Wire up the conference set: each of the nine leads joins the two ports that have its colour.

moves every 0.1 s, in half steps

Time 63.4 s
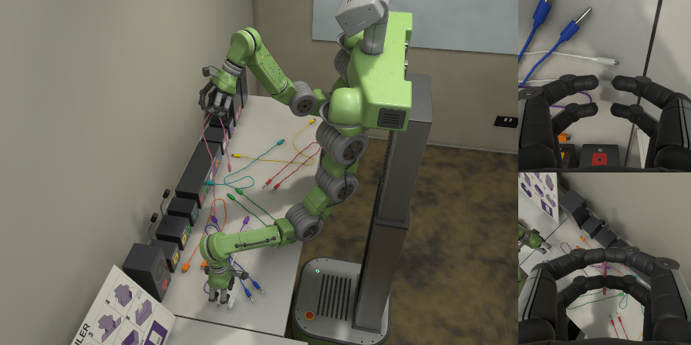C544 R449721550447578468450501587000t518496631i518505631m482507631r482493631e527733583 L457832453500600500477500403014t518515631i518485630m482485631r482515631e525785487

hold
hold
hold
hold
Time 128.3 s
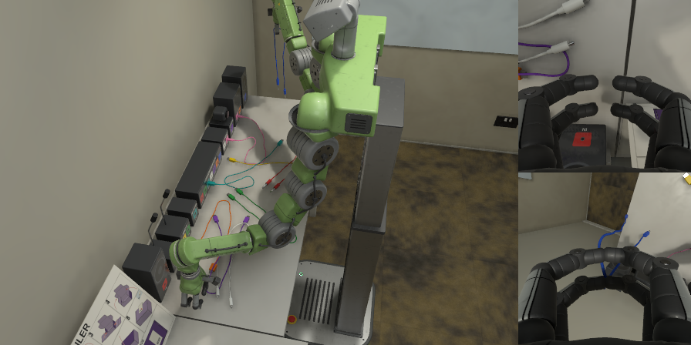C544 R514741724502590544509543410000t518496631i518505632m482506630r482495629e534730640 L436831448500600500477500403014t518515631i518485630m482485631r482515631e503787482

R486558467487444480500e504532486
R486562467485444481500e502534487 Le499496498
R490556469487450484500
R493550472489456488500
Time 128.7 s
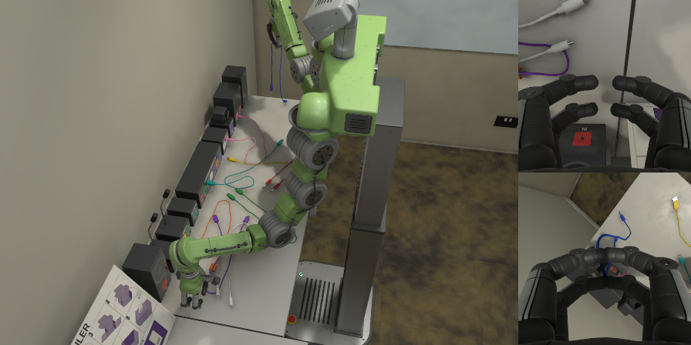C544 R510754717499594535548531418000t518496631i518505632m482506630r482495629e535737636 L436831448500600500477500403014t518515631i518485630m482485631r482515631e503787482

R491556468488452486500e505524484
R488560463487444484500e503530485
R487564457485440485500e504532482
R486562455486442487500e501532481 Le500494500
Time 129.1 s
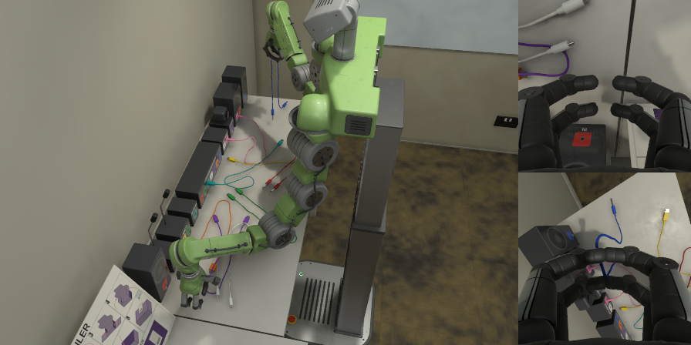C544 R507767709497597524580517443000t518496631i518505632m482506630r482495629e536743632 L436832448500600500477500403014t518515631i518485630m482485631r482515631e503788482

R486558458487442489500e501528481
R487552459490442490500e503522480
R488542463492450493500e504520482
R489532467493456495500e501516486
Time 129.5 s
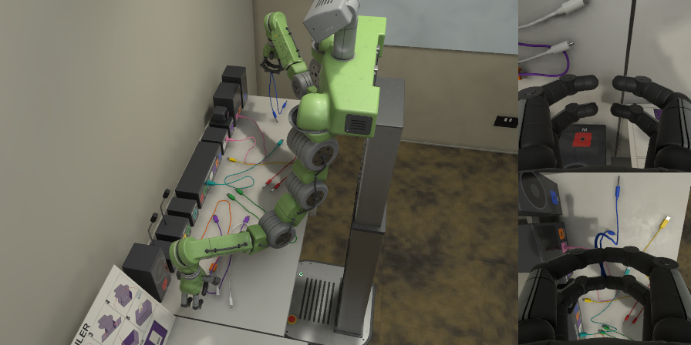C544 R504777701496599516596509474000t518496631i518505632m482506630r482495629e536748628 L436832448500600500477500403014t518515631i518485630m482485631r482515631e503787482

R484534463494448497500e500514484
R478538457494438497500e500518479
R477534458495440496500e498516480
R479528462496446497500e499510482
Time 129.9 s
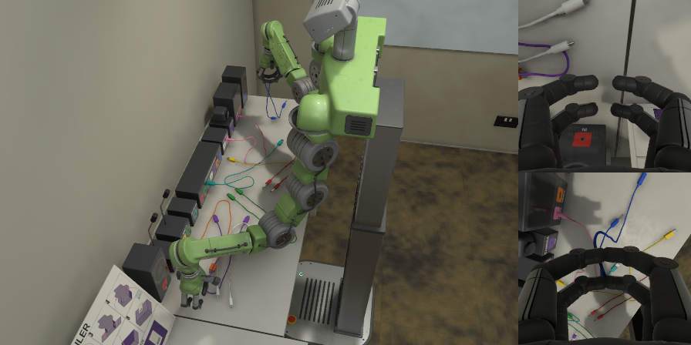C544 R499785692493599509598505520000t518496631i518505632m482506630r482495629e536752623 L436832448500600500477500403014t518515631i518485630m482485631r482515631e503788482

R477528463497446499500e501508481
R478528464497448499500e499508482
R487516477497468499500
R497504490
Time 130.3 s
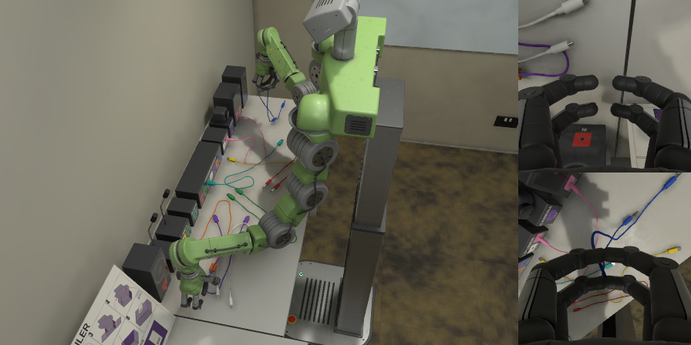C544 R495790686492600505587504548000t518496631i518505632m482506630r482495629e536753620 L436832448500600500477500403014t518515631i518485630m482485631r482515631e503787482

hold
hold
R503498501501500502500
hold
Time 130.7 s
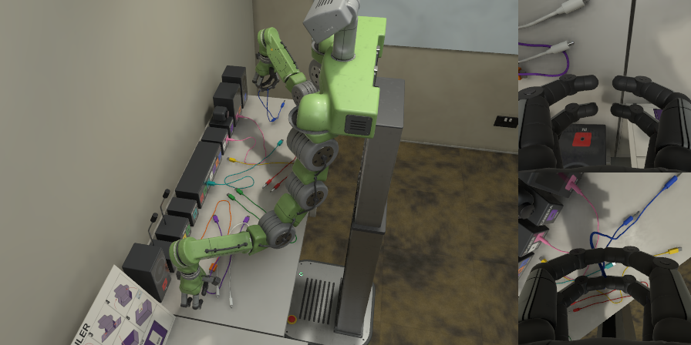C544 R495790686491599505587505548000t518496631i518505632m482506630r482495629e536754620 L436832448500600500477500403014t518515631i518485630m482485631r482515631e503787482

R497508490498490501500
R484524472497468499500
R474542453495452498500e496520481 Le500498500
R470556441493450499500
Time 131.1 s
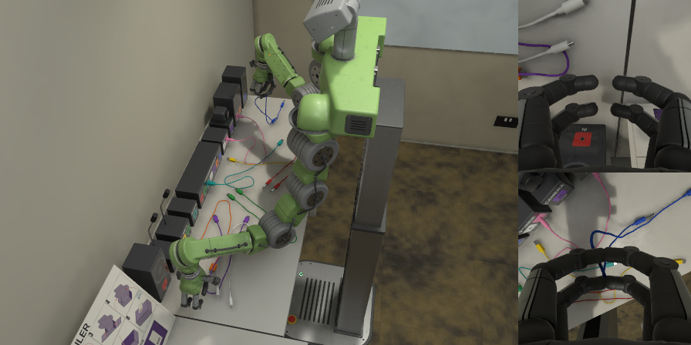C544 R491795680491600501576506565000t518496631i518505632m482506630r482495629e536756617 L436831448500600500477500403014t518515631i518485630m482485631r482515631e503787482

R472568438490456499500
R478574437490464499500
R482576439490470499500
R486578442490476499500
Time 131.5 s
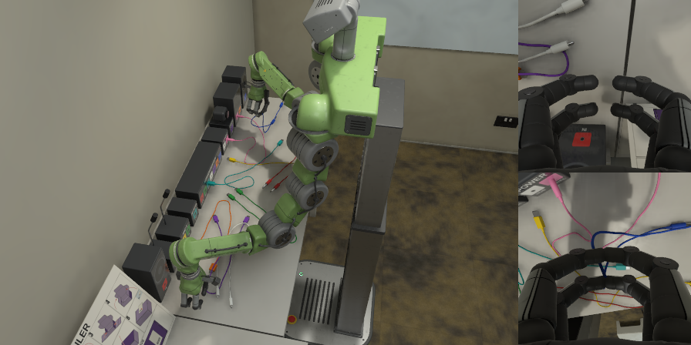C544 R486811666494599492554510583000t518496631i518505632m482506630r482495629e537762612 L436832448500600500477500403014t518515631i518485630m482485631r482515631e503787482

R488578442493480499500
R489578444496482500500
R486580442498484501500
R483580441503488505500
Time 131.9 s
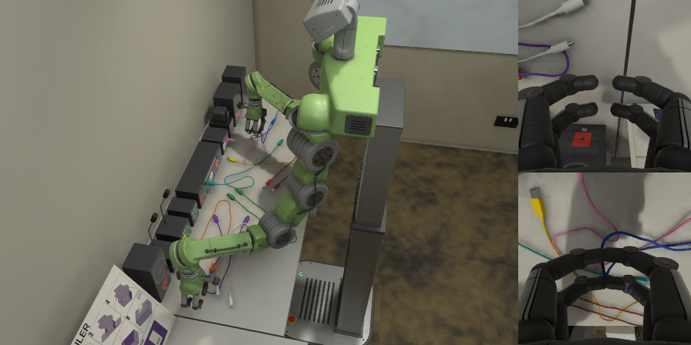C544 R482831652496599488541513590000t518496631i518505632m482506630r482495629e538770606 L436832448500600500477500403014t518515631i518485630m482485631r482515631e503787482

R480580444510492513500
R481578449520496519500
R482568460526502522500
R490548478526508522500
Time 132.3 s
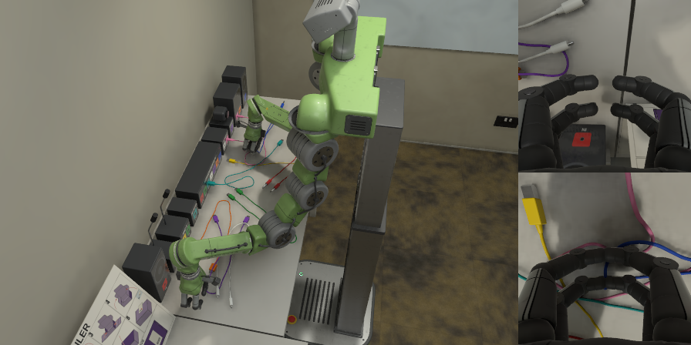C544 R477846643484599502539504592000t518496631i518505632m482506630r482495629e547779596 L436832448500600500477500403014t518515631i518485630m482485631r482515631e503787482

R496528493520508519500
R499512498511504512500
hold
hold
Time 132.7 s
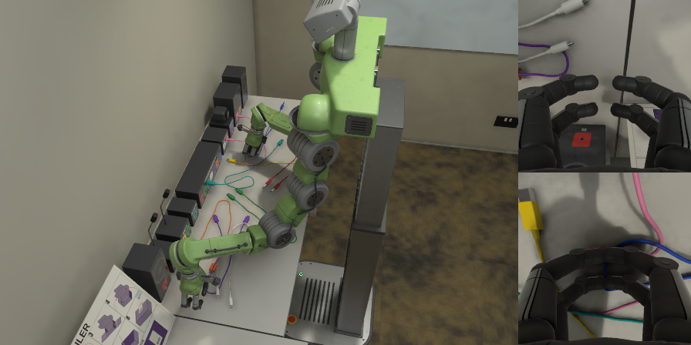C544 R476849642478597510541500591000t518496631i518505632m482506630r482495629e553781592 L436832448500600500477500403014t518515631i518485630m482485631r482515631e503787482

hold
hold
R503498501
R502498499
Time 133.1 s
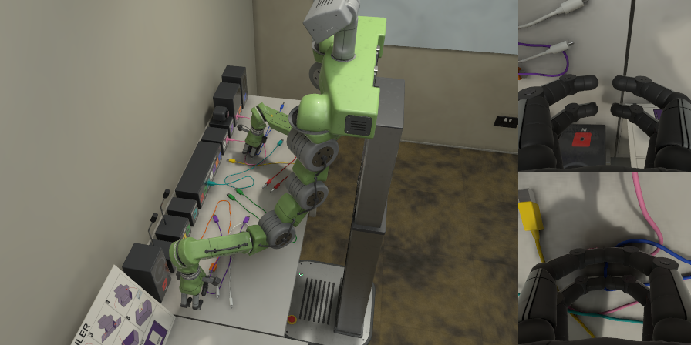C544 R476849642478597510541500591000t518496631i518505632m482506630r482495629e553781591 L436832448500600500477500403014t518515631i518485630m482485631r482515631e503787482

hold
hold
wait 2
Rt500513489i500478482m500480485r500519486
Rt500503495i500492492m500492494r500507495
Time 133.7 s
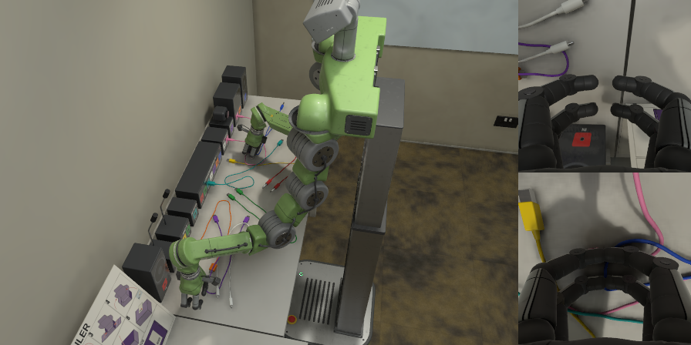C544 R476849642478597510541500591000t518496631i518505632m482506630r482495629e553781591 L436832448500600500477500403014t518515631i518485630m482485631r482515631e503787482

Rt500492499i500506498m500505499r500494500
Rt500490500i500510499m500509500r500490501
Rm500509500r500490501
Rm500508501r500492501
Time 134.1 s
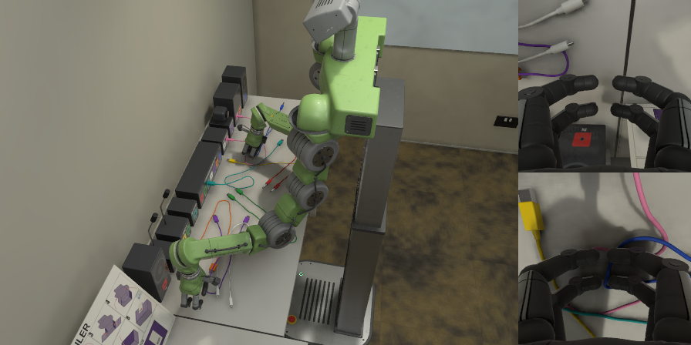C544 R476849642478597510541500591010t518486630i518512630m482513630r482487630e553781591 L436832448500600500477500403014t518515631i518485630m482485631r482515631e503787482

Ri500503501m500503501r500497501
Rm500500501r500501500
Rm500498500
hold
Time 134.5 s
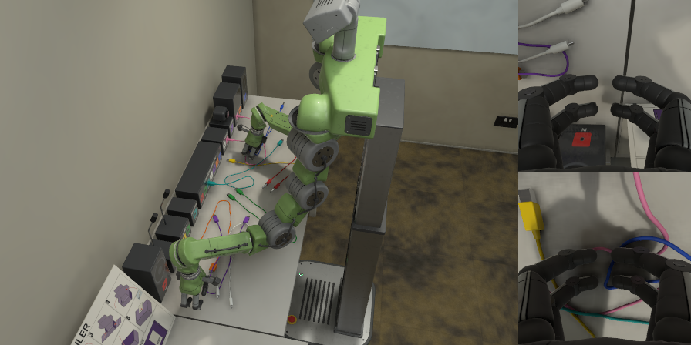C544 R476849642478597510541500591014t518485630i518515631m482516631r482485631e553781591 L436832448500600500477500403014t518515631i518485630m482485631r482515631e503787482

R500486500497500495500
R500470500494500490500
R501460502494500485500
R501462502494500485500
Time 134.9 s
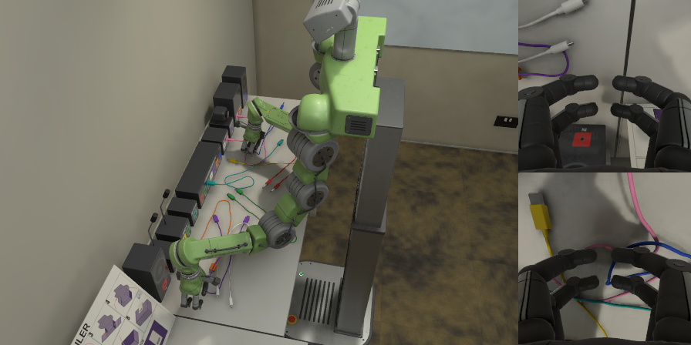C544 R476843642486599507541500591014t518485630i518515631m482515631r482485631e549779594 L436832448500600500477500403014t518515631i518485630m482485631r482515631e503787482

R503474501494500490500
R503488501
hold
hold
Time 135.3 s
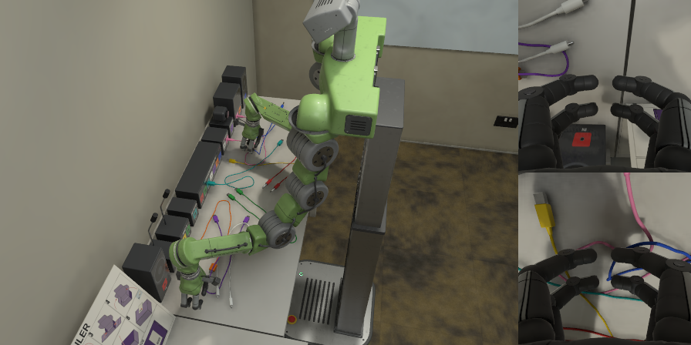C544 R476840642489599505541501591014t518485630i518515631m482515631r482485631e547778595 L436832448500600500477500403014t518515631i518485630m482485631r482515631e503787482

R497484523
R493468550500504500500
R497458577500520500500
R505458591499542498500
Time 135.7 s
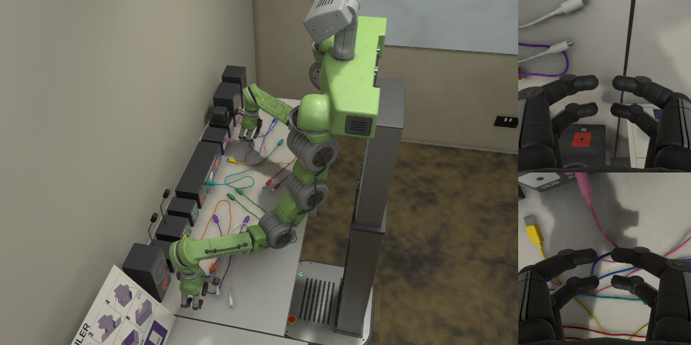C544 R476834654489599506550501586014t518485630i518515631m482515631r482485631e542776600 L436832448500600500477500403014t518515631i518485630m482485631r482515631e503787482

R508468580498570497500
R510482559498590497500
R517492534498596497500
R527496519496598497500
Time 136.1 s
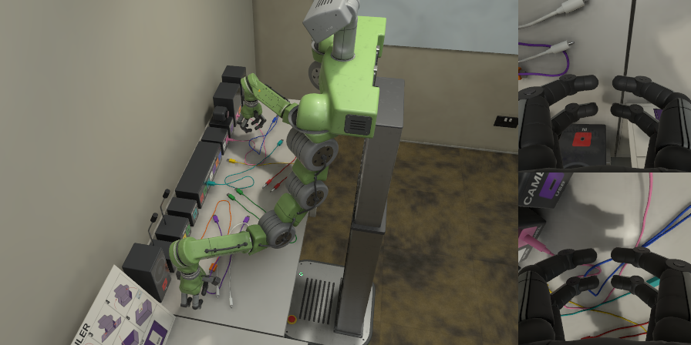C544 R479830666496600508593500537014t518485630i518515631m482515631r482485631e536775607 L436832448500600500477500403014t518515631i518485630m482485631r482515631e503787482

R539500517497598499500
R547500519497598499500
R552500524496600500500
R551500526496600500500
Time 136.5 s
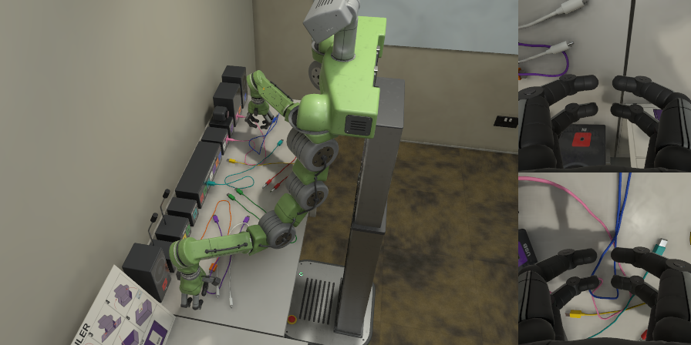C544 R489830670501600505593501464014t518485630i518515631m482515631r482485631e538776608 L436832448500600500477500403014t518515631i518485630m482485631r482515631e503787482

R550502527496598500500
R545500528497598502500
R540500530497598504500
R537500534499598503500
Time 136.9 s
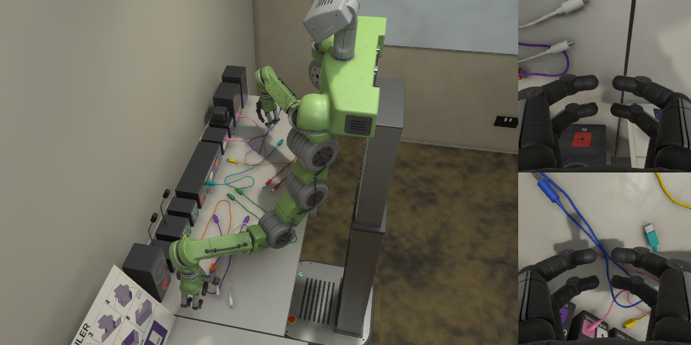C544 R498831676502600502544501410014t518485630i518515631m482515631r482485631e539778611 L436832448500600500477500403014t518515631i518485630m482485631r482515631e503787482

R533500539499598503500
R529502543499594503500
R524504544499574503500
R520504539499550503500
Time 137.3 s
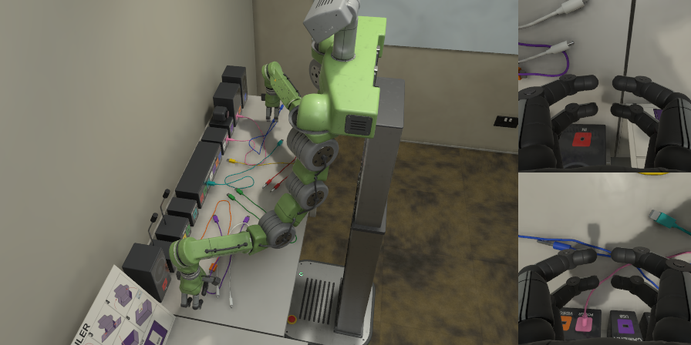C544 R503831684500600500489500401014t518485630i518515631m482515631r482485631e539779617 L436832448500600500477500403014t518515631i518485630m482485631r482515631e503787482

R513502523501526502500
hold
R502498499
R502498499
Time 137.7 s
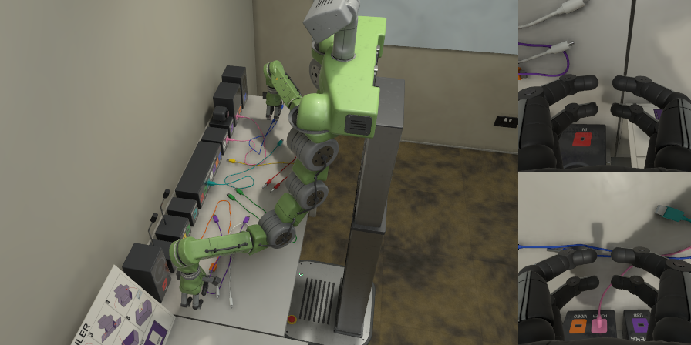C544 R505832687500600500477500403014t518485630i518515631m482515631r482485631e539779619 L436832448500600500477500403014t518515631i518485630m482485631r482515631e503787482

R502498499500500500500
B496494500
B489482500
B480469500
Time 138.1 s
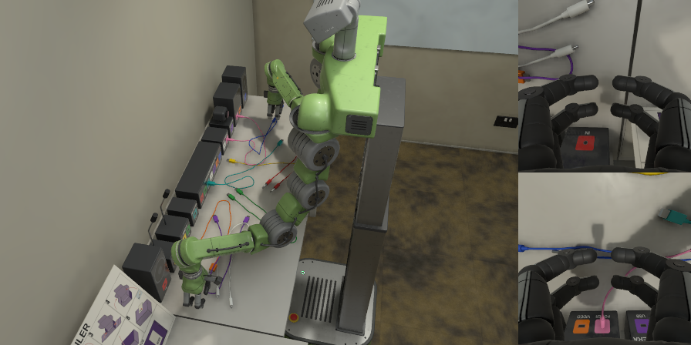C544 R507831690500600501477501403014t518485630i518515631m482515631r482485631e542779622 L439833451501600501477501403014t518515631i518485630m482485631r482515631e505787485

B474460500
B469454500
R508502507 B468451500
B469452500
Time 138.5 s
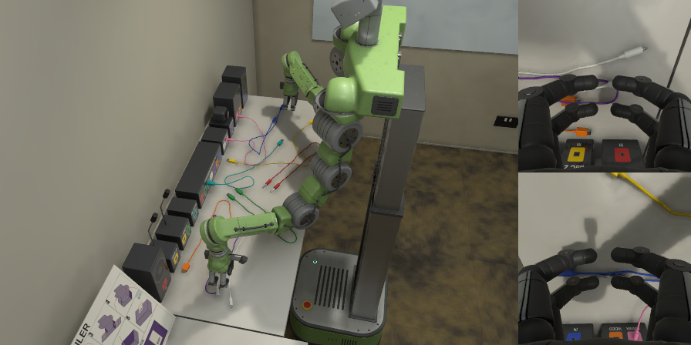C544 R527832708499600500477500403014t518485630i518515631m482515631r482485631e558779637 L458831469500600500477500403014t518515631i518485630m482485631r482515631e522787500

B473458500
B478467500
B486479499
B494491499
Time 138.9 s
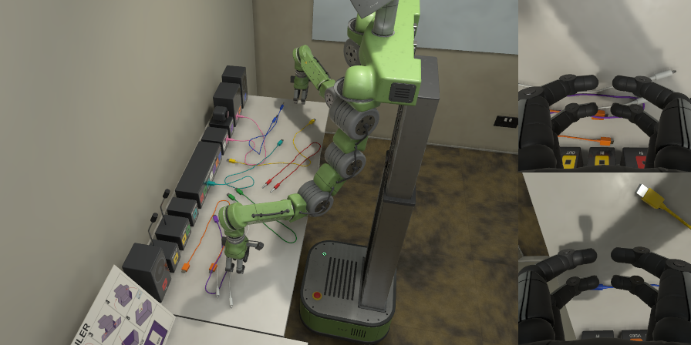C544 R538832719499600500477500403014t518485630i518515631m482515631r482485631e571779649 L469831480500600500477500403014t518515631i518485630m482485631r482515631e535787512

hold
hold
hold
hold
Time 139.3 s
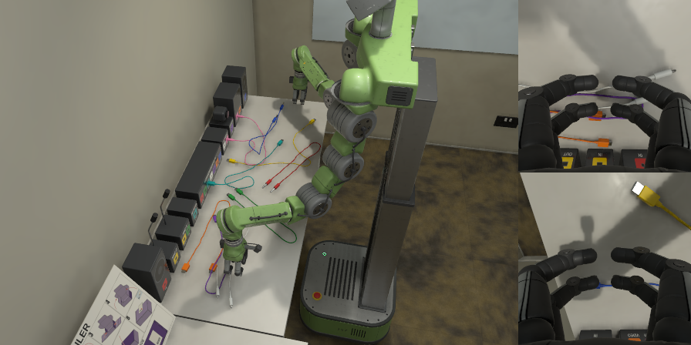C544 R537831717500600500477500403014t518485630i518515631m482515631r482485631e572779650 L468832478500600501477501403014t518515631i518485630m482485631r482515631e535787513

hold
hold
hold
hold
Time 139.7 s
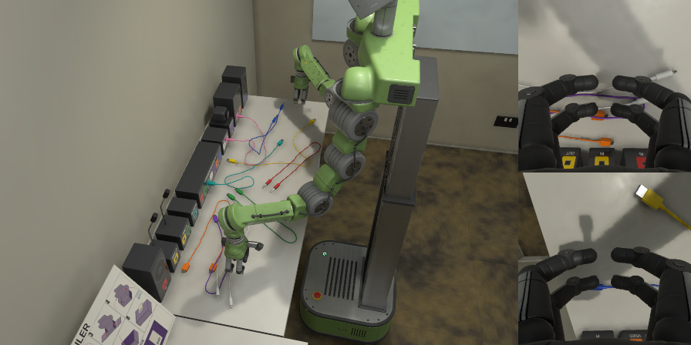C544 R538832718500600500477500403014t518485630i518515631m482515631r482485631e572779650 L469831479500600500477500403014t518515631i518485630m482485631r482515631e535787513

hold
L499498523500504500500
L501494555500508500500
L500492582500512500500
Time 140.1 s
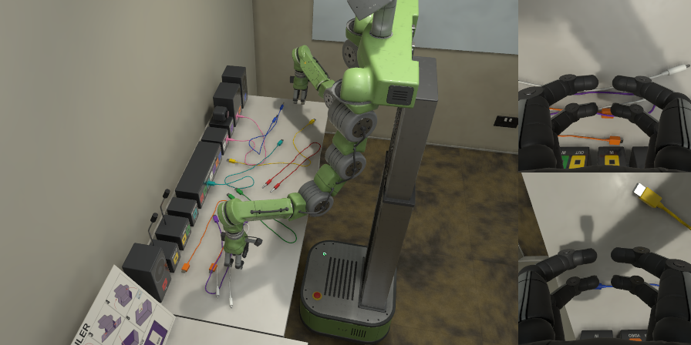C544 R537832718500600500477500403014t518485630i518515631m482515631r482485631e572779650 L468831487500600500473500404014t518515631i518485630m482485631r482515631e537788515

L497494598500518500500
L492498605500520500500
L488500605503522501500
L490500602503524501500
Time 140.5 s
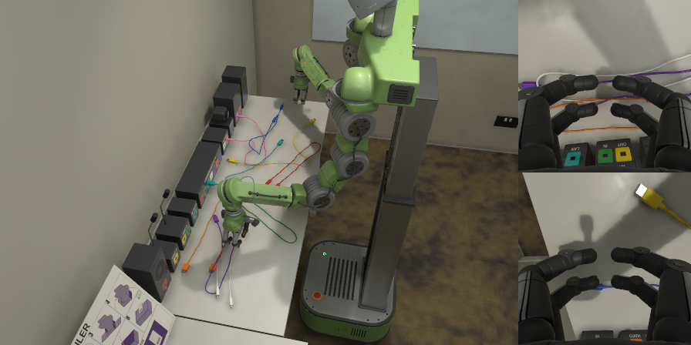C544 R538832718500600500477500403014t518485630i518515631m482515631r482485631e572779650 L466831510500600500458500409014t518515631i518485630m482485631r482515631e539789522

L495500601502524499500
L500500603500522500500
L507500604501524502500
L514498602503524501500
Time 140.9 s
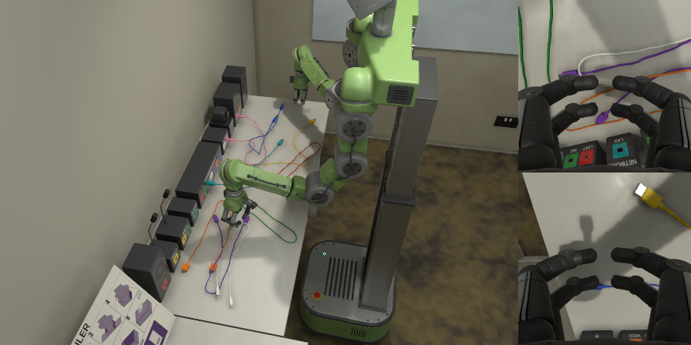C544 R537832718500600500477500403014t518485630i518515631m482515631r482485631e572779650 L467831532500600499443499418014t518515631i518485630m482485631r482515631e541789527

L514498602502522499500
L511500602502520499500
L507506599503520501500
L501530589503518501500
